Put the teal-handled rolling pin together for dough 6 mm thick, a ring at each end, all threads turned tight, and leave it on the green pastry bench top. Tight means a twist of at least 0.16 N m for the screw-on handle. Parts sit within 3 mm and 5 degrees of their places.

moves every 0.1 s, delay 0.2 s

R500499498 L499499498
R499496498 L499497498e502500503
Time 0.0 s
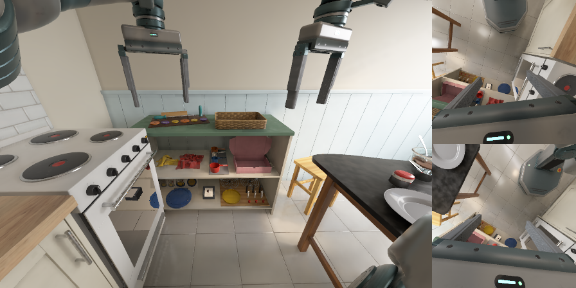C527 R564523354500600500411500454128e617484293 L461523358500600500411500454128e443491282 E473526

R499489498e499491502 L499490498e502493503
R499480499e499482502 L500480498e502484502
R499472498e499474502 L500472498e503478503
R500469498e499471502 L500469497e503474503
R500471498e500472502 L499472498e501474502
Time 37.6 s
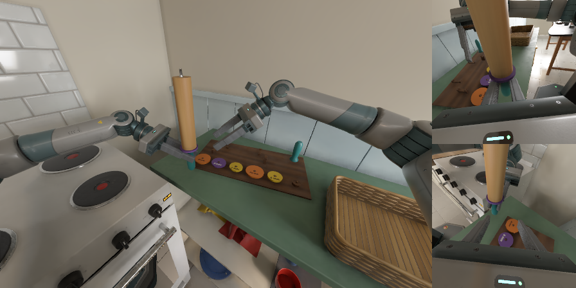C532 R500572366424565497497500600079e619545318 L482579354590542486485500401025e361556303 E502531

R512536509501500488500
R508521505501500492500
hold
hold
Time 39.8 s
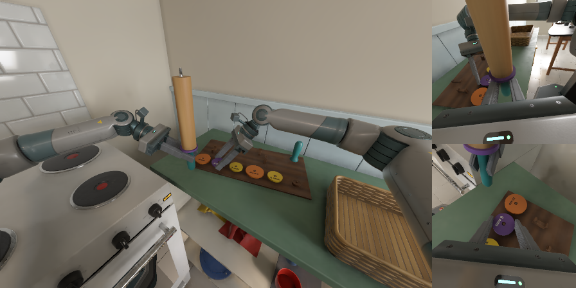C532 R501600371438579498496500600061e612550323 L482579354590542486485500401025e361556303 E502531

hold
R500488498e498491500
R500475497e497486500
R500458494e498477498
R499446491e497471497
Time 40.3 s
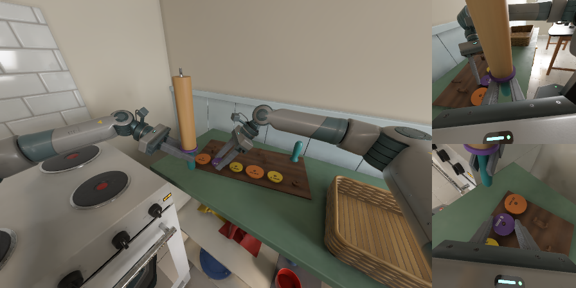C532 R501600371438578497496500600061e612550323 L482579354590542486485500401025e361556303 E502531

R498438488
R498433486
R497430485500501500500
R498429484
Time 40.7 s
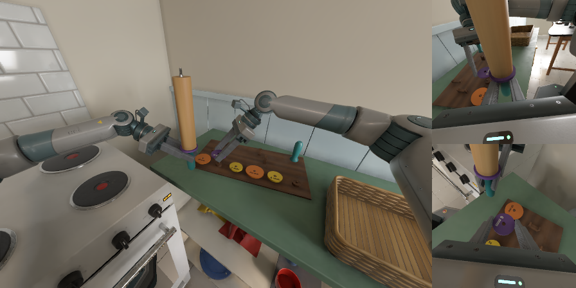C532 R501586369438579498497500600061e612542322 L482579354590542486485500401025e361556303 E502531

R498429484
R498429484e490463492
R498429484
R498429484
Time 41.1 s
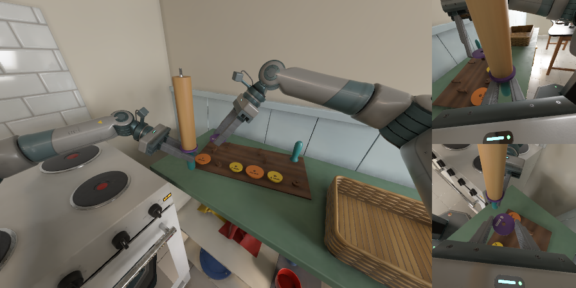C532 R500565365438579498497500600061e610530319 L482579354590542486485500401025e361556303 E502531

R498430484
R497430484500501500500
R496430485e481463490
R494429485
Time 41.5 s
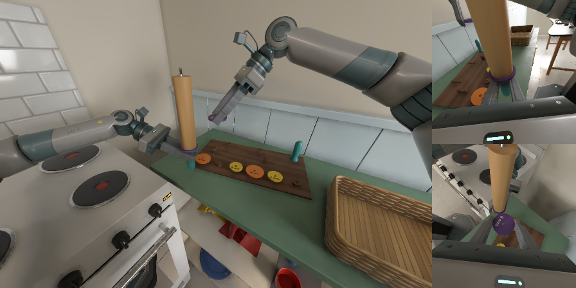C532 R499543361438579498498500600061e607519317 L482579354590542486485500401025e361556303 E502531

R488430487
R484433489
R480441492
R480451495
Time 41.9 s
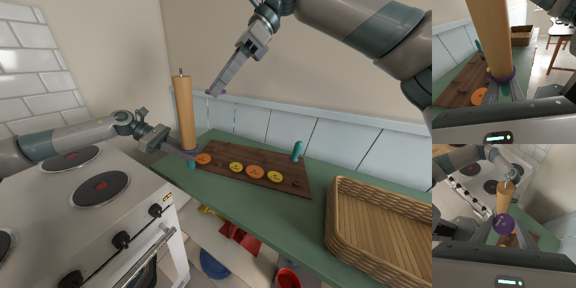C532 R497521357438579499498501600061e601507313 L482579354590542486485500401025e361556303 E502531

R486468497
hold
hold
R501497498
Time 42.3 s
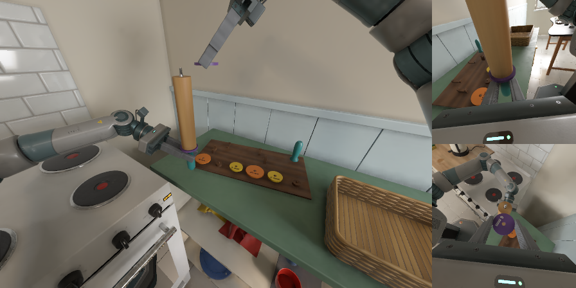C532 R491505355439579498498501600061e590498312 L482579354590542486485500401025e362556303 E502531

hold
hold
hold
hold
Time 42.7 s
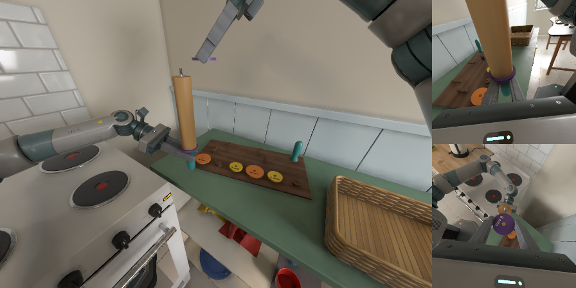C532 R491504355438579499498500600061e588497312 L482579354590542486485500401025e361556303 E502531

R489499499
R477499499e480496503
R464500498e470494504
R459501498
R465505498
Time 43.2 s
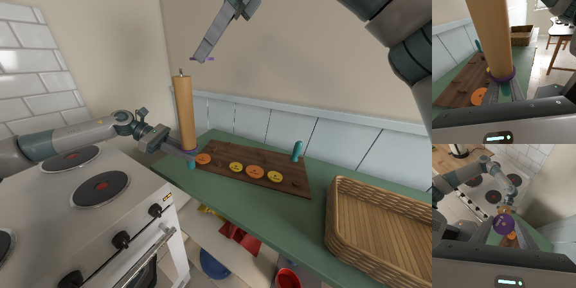C532 R488504355438579499498501600061e586497312 L482579354590542486485500401025e361556303 E502531

R475509499
R487512499
R495513498
R499513498
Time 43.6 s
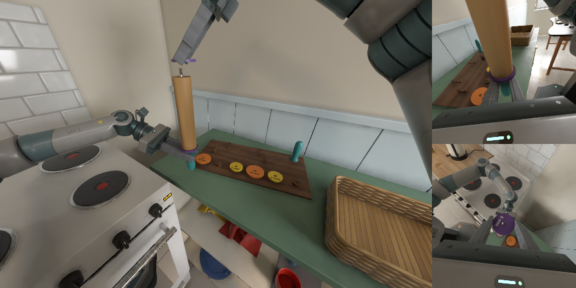C532 R477505355439579499498500600061e578496313 L482579354590542486485500401025e362556303 E502531

R500513498
R501513498
R501512498
R502509498
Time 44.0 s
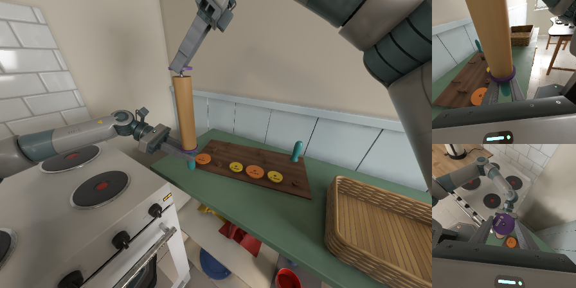C532 R475510355438579499499500600061e579498314 L482579354590542486485500401025e362556303 E502531

hold
hold
hold
hold
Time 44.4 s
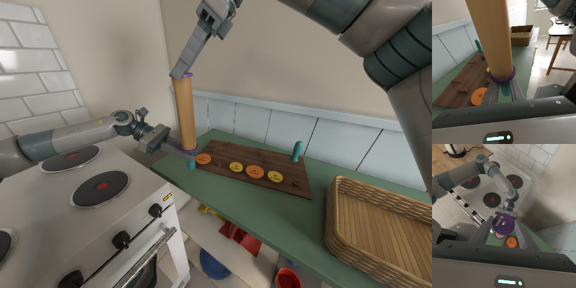C532 R475513355438579499498500600061e581499315 L482579354590542486485500401025e361556303 E502531

R501499499501500500519
hold
hold
hold
R508496498
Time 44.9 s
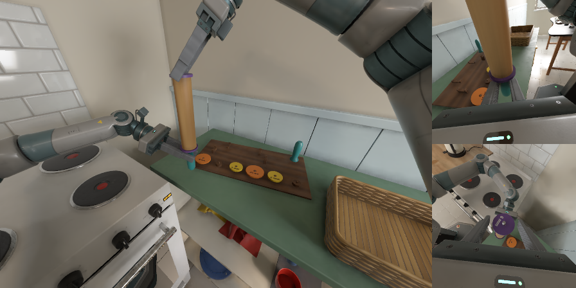C532 R475513355438579499498500600080e581499315 L482579354590542486485500401025e361556303 E502531

R520491498
R537487499500499500500
R554487501502497498500e528500492
R564496504504493496500e531504493
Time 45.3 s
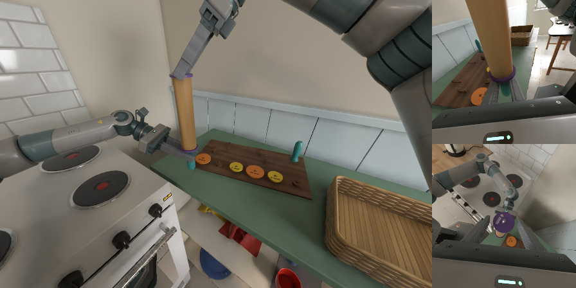C532 R478512355438579499498500600080e582499315 L482579354590542486485500401025e362556303 E502531

R568509508507489493500
R568522511510485490500
R566530514511483488500
R566534515512481487500
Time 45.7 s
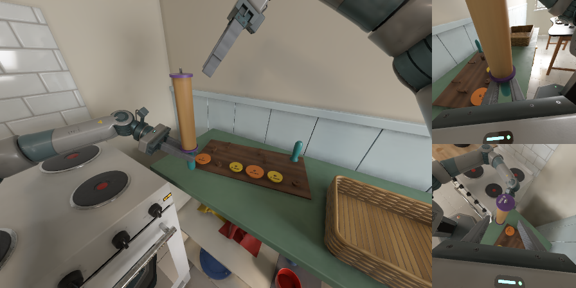C532 R496511357442581499491495599080e591500313 L482579354590542486485500401025e361556303 E502531

R566535514511481487500e525518501
R566536514511480487500e524518500
R566535515510480487500e523517499
R566535515509479487476e521518499
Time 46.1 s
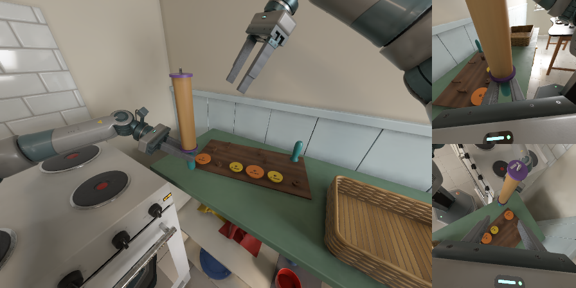C532 R516522362453588499470485594080e600506313 L482579354590542486485500401025e361556303 E502531

R566535515508479487500e520519500
R566535515508478487500e520519499
R566535515507478487500e519518498
R566535515507478487500e519510494
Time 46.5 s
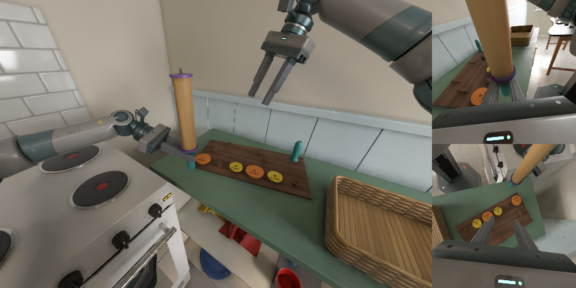C532 R536533367465594499448481584056e608511312 L482579354590542486485500401025e361556303 E502531

R566535515506478487500e518509493
R566535515505478487500e517505491
R566534514505478487500e515505493
R566534515504478487500e514507494
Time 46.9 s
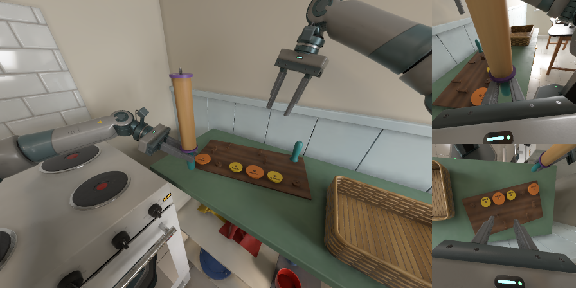C532 R556544373478597499428484568056e615515310 L482579354590542486485500401025e361556303 E502531

R565534515503478487500e513512496
R561539514502479488500e513518499
R554546512502481489500e515522499
R542550509502485492500
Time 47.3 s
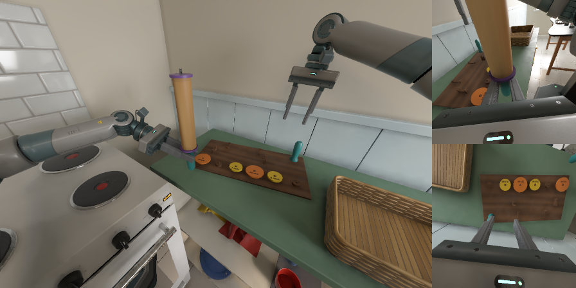C532 R576555378491600499413492548056e620517308 L482579354590542486485500401025e361556303 E502531

R528549506501490494500
R515539502501495497500
R506525500
hold
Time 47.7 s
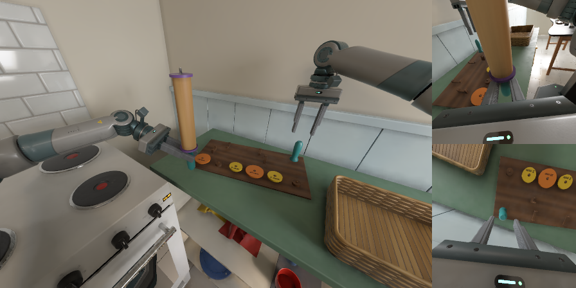C532 R589570381499600500406499534056e625524307 L481579354590542486485500401025e361556303 E502531

hold
hold
hold
R500511499
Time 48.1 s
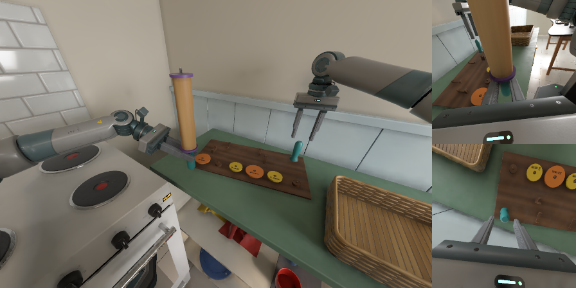C532 R589575381500600501406500533056e627527307 L482579354590542486485500401025e361556303 E502531

R499523499
R499533499
R499536499e504516503
R499533499500499500500
R499528499
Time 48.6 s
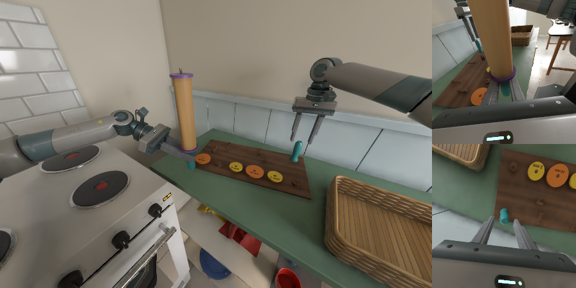C532 R589580382500600501406500533056e628530307 L482579354590542486485500401025e361556303 E502531

R499519498
R500510499
hold
R500500499500500500460
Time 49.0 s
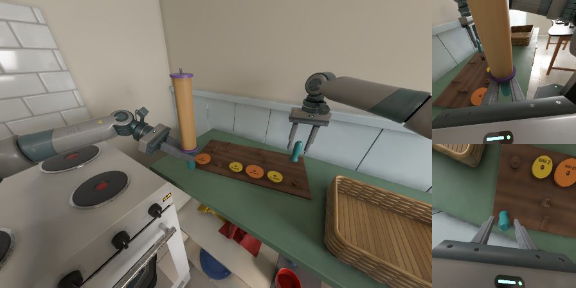C532 R589590382500600500405500532056e630534307 L482579354590542486485500401025e361556303 E502531

hold
hold
hold
hold
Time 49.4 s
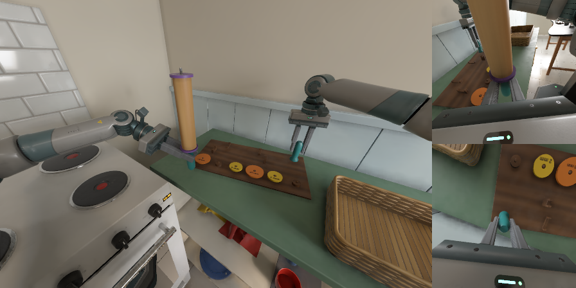C532 R589591382500600500405500532029e630534307 L482579354590542486485500401025e361556303 E502531

hold
R500485498 L508498495
R499470498500498500500 L516498490
R496453496500489500500 L523498486e509495509
R492443493500478500500e486475503 L526497483
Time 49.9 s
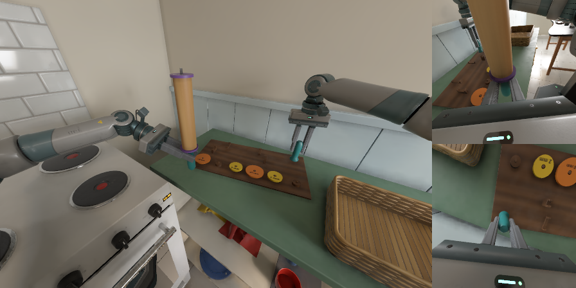C532 R589589382500600500405500532028e630534307 L482579354590542486485500401025e361556303 E502531

R486438490500463500500e484472502 L527497483
R482435487500451500500e481466502 L527497483
R479435485500444500500e479459498 L527498483
R478435484500440499500e476453495 L528498483
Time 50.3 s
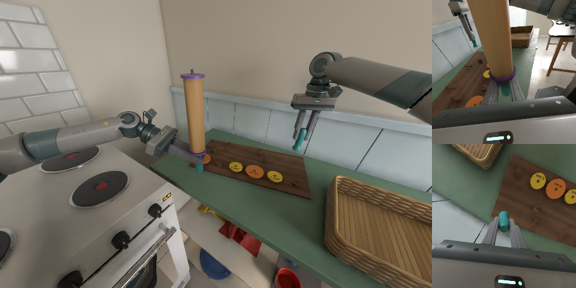C532 R586573380500600500400500508028e627528307 L490579350590542486485500401025e363554305 E502531

R477435484500439499500e473450492 L528498483
R477435483500438500500e470448490 L527498483
R475435483500439500500e467448488 L527498483
R473437481500439500500e465450487 L527498483
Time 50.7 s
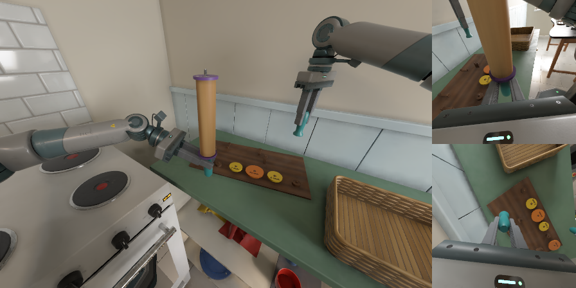C532 R580553376500600500415500448028e621514305 L499579345590542486485500401025e366552308 E502531

R469438479500439500500e463452486 L528498483
R465441476501439500500e465458487 L528498483
R460443474501439500500e464461487 L528498483
R457447471501440500500e465468490 L527497483
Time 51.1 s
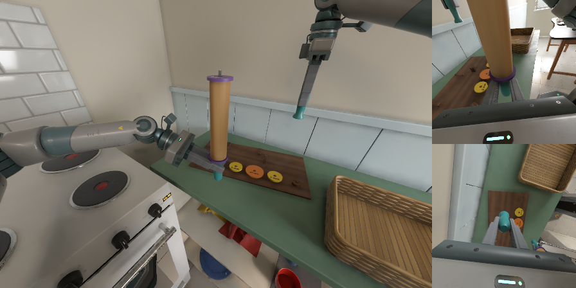C532 R571534370500600500464500407028e611498301 L508579340590542486485500401025e370549312 E502531

R455449469500441500500e463469490 L525498484
R453451469500442500500e462473492 L523498486
R453451469500443500500e459472490 L516498490500500499500
R452452468500443500500e456472488
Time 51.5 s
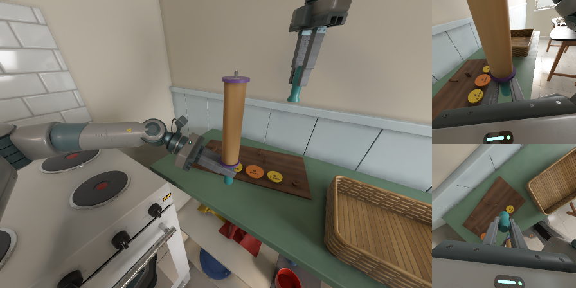C532 R558518362500600500527500404028e601487296 L516579336590542486485500401025e375546316 E502531

R452453467500443500500e451469482
R451455466500443500500e448467476
R450460462500443500500e451469473
R450467458500443500500e458473473
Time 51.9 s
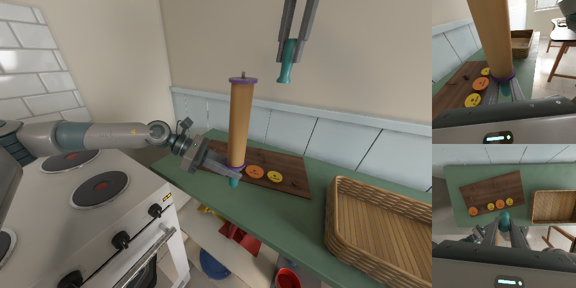C532 R543503353500600500577500436028e589477292 L519579334590542486484500401025e378544317 E502531

R450477453500444500500e472482478
R451486452500446500500e483489485
R458493456500454500500e491494491
R467497463500464500500e495497495
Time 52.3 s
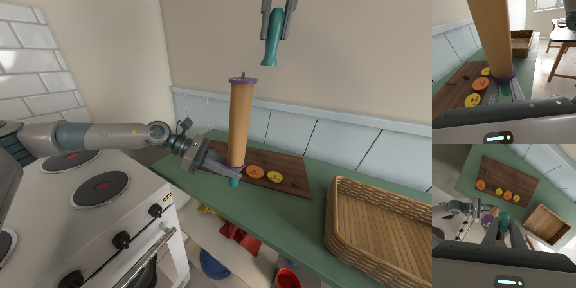C532 R528494340500600500600500491028e576468283 L519579334590542486484500401025e378545318 E502531

R479498475500477501500e497499498
R489499485
hold
hold
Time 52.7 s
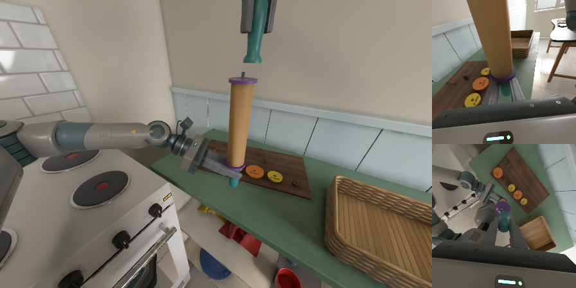C532 R518493330501600501596499529028e574466280 L519579334590542486484500401025e378545318 E502531

hold
hold
R497503507
R494507515499500500500
R494512516
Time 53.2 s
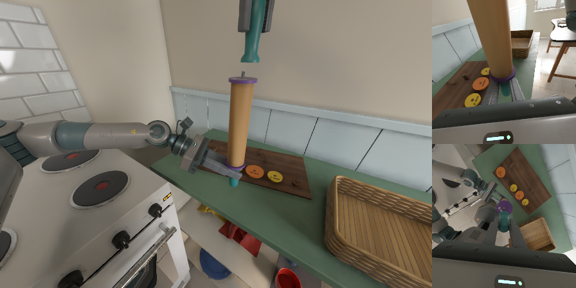C532 R517492329500600500595500531028e574466279 L519579334590542486484500401025e378545318 E502531

R496515510
R499516504e504503505
R501514499501504500500
R501510498501524500500 L501496498
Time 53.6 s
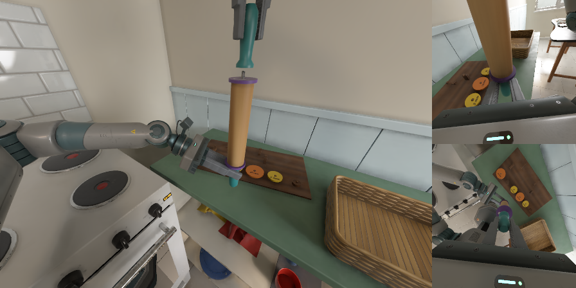C532 R515496333500600499595500531028e572468283 L519579334590542486485500401025e378545317 E502531

R500509498500549500500e494492487
R500507499500569500500e488488481
R500507499499580500500e483486478
R500502499500583500500e480486476
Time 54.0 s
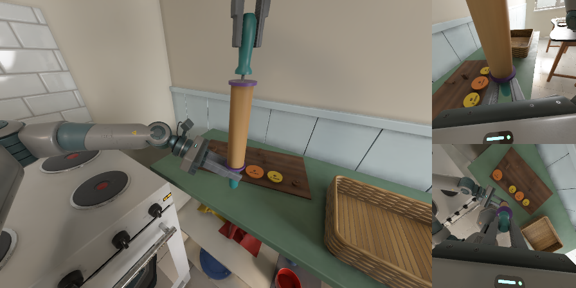C532 R515498333499600500599500513028e572467281 L519580334589542485484500401025e378545318 E502531

R500501499500584500500e477487476
R501501499500584500500
R501501499500583500500
R501502499500582500500e487496492
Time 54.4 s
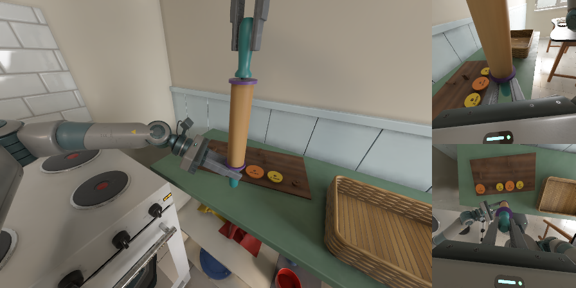C532 R515499334499600500575500434028e567462273 L519579334590542486484500401025e379545318 E502531

R501502499500581500500e492499498
R501502499500581500500e496501502
R502502499500581500500e497501503
R502501499500581500500e498501504
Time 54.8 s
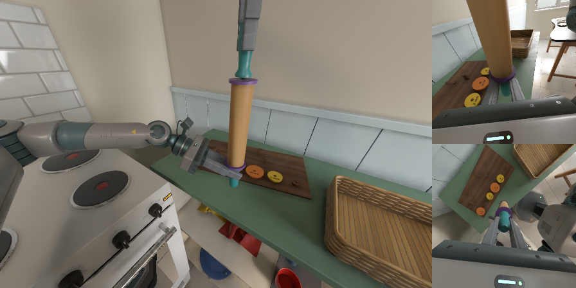C532 R515499334499600500498500400028e563460268 L520579334590542486484500401025e379545318 E502531

R502501499499581500500e498501504
R502502498499581500500e498501504
R502502498499581500500e498501504
R502502498500581500500e498501504
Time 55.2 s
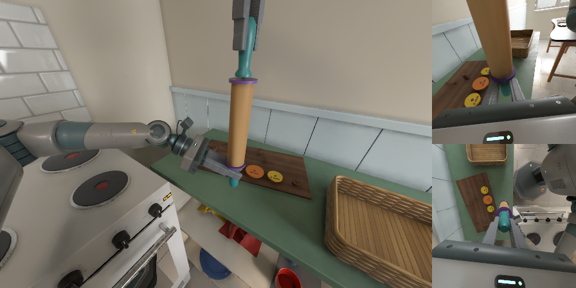C532 R515499334499600501423500436028e563460268 L519579334590542486484500401025e379544318 E502531

R502502498500581500500e499501504
R502501498500581500500e499501504
R502502498500581500500e499501504
R501502498499581500500e499501504
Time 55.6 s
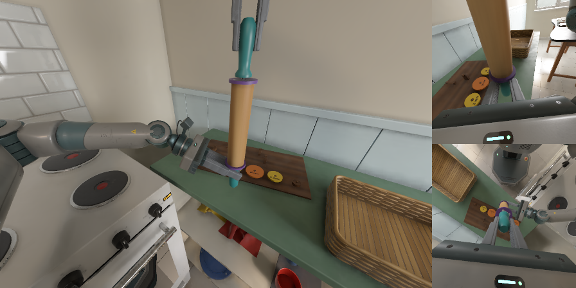C532 R515499334500600501401500516028e563460268 L519579334590542486484500401025e379544318 E502531

R501502497499581500500e499501504
R501502497500581500500e499501504
R501502497500581500500e500502504
R501501497500576500500e500502504
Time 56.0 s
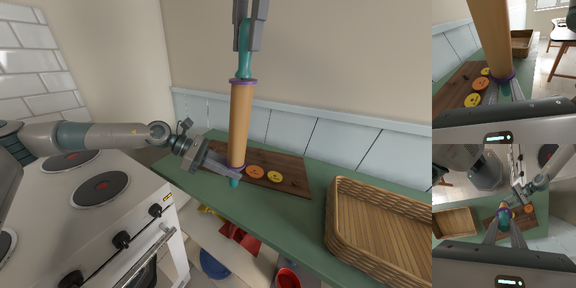C532 R515500334500600501447500585028e562460268 L519580334590542486484500401025e379545318 E502531

R501501498500555500500
R501501498500532500500
hold
hold
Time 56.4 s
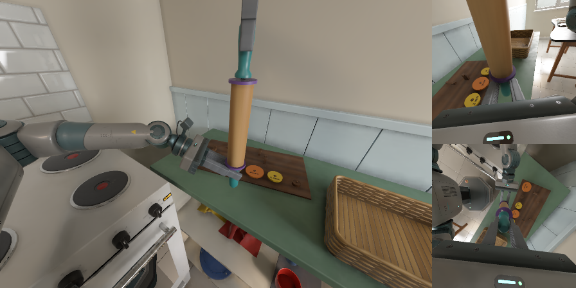C532 R515499334500600500523500597028e563460268 L519579334590542486484500401025e378545318 E502531

hold
hold
R501502498499500500514
hold
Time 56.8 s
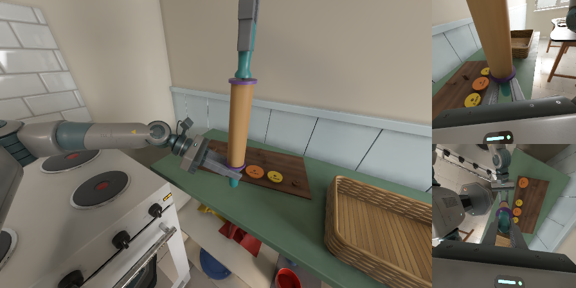C532 R515500334500600500535499594028e562460268 L519579334590542486484500401025e379545318 E502531

hold
hold
R501498498501495500500
R501499498501473500500
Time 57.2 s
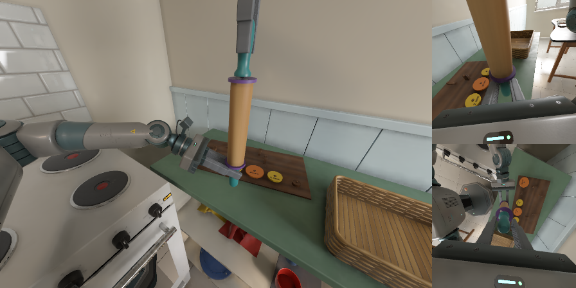C532 R515500334501600499535500594042e562460268 L519579334590541486485500401025e378545318 E502531

R501500499500449501500e517509520
R501500499500430501500
R501500500500421500500e521515529
R501499499500417500500
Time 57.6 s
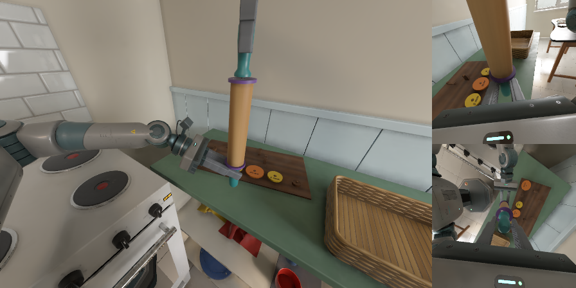C532 R515500334501600500515500599042e565461270 L519579334590541486485500401025e378545318 E502531

R501499498500416500500e517517530
R501499498500416500500
R502499498500416500500e512518529
R501499498500416500500
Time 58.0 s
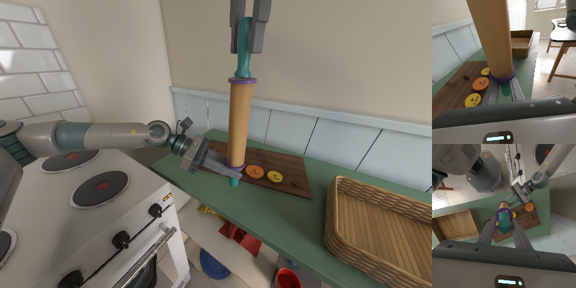C532 R515500334500600500435500576042e571465278 L519579334590542486485500401025e378545318 E502531

R501499498499416500500e507519529
R501499499500417500500e505518526
R501499499500418500500e502513519
R501499499500419500500e500508511
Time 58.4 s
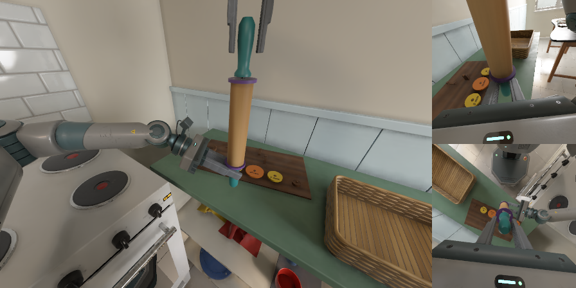C532 R515500334500600500400500497042e576471287 L519579334590542486485500401025e378545318 E502531

R501499498500419500500e499504506
R501499498500419500500e498502503
R501500498500419500500e499502503
R501500498500420500500e499501502
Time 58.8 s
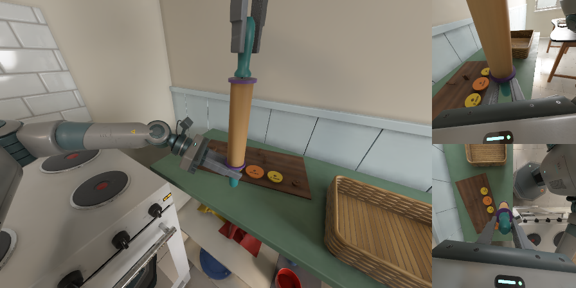C532 R515500334500600500438500421042e576473291 L519579334590542486484500401025e378545318 E502531

R501499498501420500500e499501502
R501499498501420500500e499501502
R501499498501419500500e499501502
R501499498500419500500e498501502
